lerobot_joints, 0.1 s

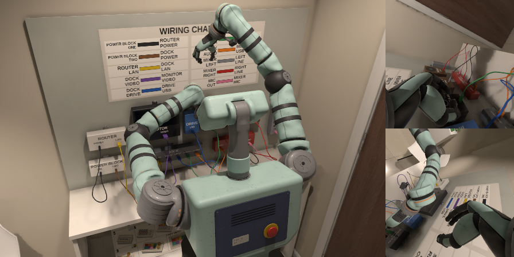R joints 140 43 -63 49 143 -121 2, 525 -82 620, 45 -30 -84, 28 94 -18, 31, tips 13 17 105, 17 61 105, 4 61 105. L joints 105 28 -57 78 105 -78 -2, 555 -112 331, 43 1 -90, -1 100 1, 7, tips 15 -25 90, 15 -54 92, 5 -36 62. Torso joints 208. Base. Camera -511 346 921, 82 -30 -48, -34 -94 1
{"right_j1.pos": 140.5, "right_j2.pos": 42.6, "right_j3.pos": -62.9, "right_j4.pos": 48.8, "right_j5.pos": 142.6, "right_j6.pos": -121.1, "right_j7.pos": 2.1, "right_grip.pos": 38, "right_thumb_x.pos": 12.8, "right_thumb_y.pos": 17.4, "right_thumb_z.pos": 104.7, "right_index_x.pos": 17.4, "right_index_y.pos": 60.8, "right_index_z.pos": 105.4, "right_middle_x.pos": 3.6, "right_middle_y.pos": 60.7, "right_middle_z.pos": 105.0, "left_j1.pos": 104.8, "left_j2.pos": 27.6, "left_j3.pos": -56.8, "left_j4.pos": 77.7, "left_j5.pos": 105.2, "left_j6.pos": -78.1, "left_j7.pos": -1.5, "left_grip.pos": 9, "left_thumb_x.pos": 14.5, "left_thumb_y.pos": -25.3, "left_thumb_z.pos": 90.4, "left_index_x.pos": 14.7, "left_index_y.pos": -53.7, "left_index_z.pos": 91.9, "left_middle_x.pos": 5.4, "left_middle_y.pos": -36.4, "left_middle_z.pos": 62.3, "t1.pos": 207.6, "forward.pos": 0.0, "left.pos": 0.0, "turn_left.pos": 0.0}

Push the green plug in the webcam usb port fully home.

{"right_j1.pos": 140.5, "right_j2.pos": 42.6, "right_j3.pos": -62.9, "right_j4.pos": 48.9, "right_j5.pos": 142.6, "right_j6.pos": -121.1, "right_j7.pos": 2.1, "right_grip.pos": 38, "right_thumb_x.pos": 13.0, "right_thumb_y.pos": 16.8, "right_thumb_z.pos": 104.0, "right_index_x.pos": 17.5, "right_index_y.pos": 61.2, "right_index_z.pos": 105.8, "right_middle_x.pos": 3.6, "right_middle_y.pos": 60.7, "right_middle_z.pos": 105.0, "left_j1.pos": 103.6, "left_j2.pos": 19.5, "left_j3.pos": -57.5, "left_j4.pos": 66.6, "left_j5.pos": 100.4, "left_j6.pos": -73.6, "left_j7.pos": -8.0, "left_grip.pos": 9, "left_thumb_x.pos": 14.5, "left_thumb_y.pos": -24.9, "left_thumb_z.pos": 90.6, "left_index_x.pos": 14.7, "left_index_y.pos": -53.8, "left_index_z.pos": 92.1, "left_middle_x.pos": 5.4, "left_middle_y.pos": -36.4, "left_middle_z.pos": 62.4, "t1.pos": 207.5, "forward.pos": 0.0, "left.pos": 0.0, "turn_left.pos": 0.0}
